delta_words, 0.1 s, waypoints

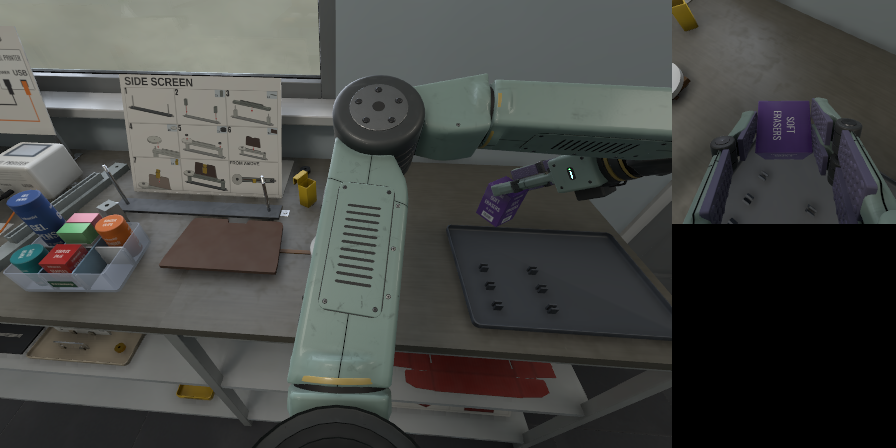R 324 319 436, -33 72 61, 87 -1 49, 49. Base. Head 0 44. Camera 509, 0 69 72, 100 0 0

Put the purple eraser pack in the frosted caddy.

R left 154 up 12 near 13 ccw 12 close 12 B500501500 E501500
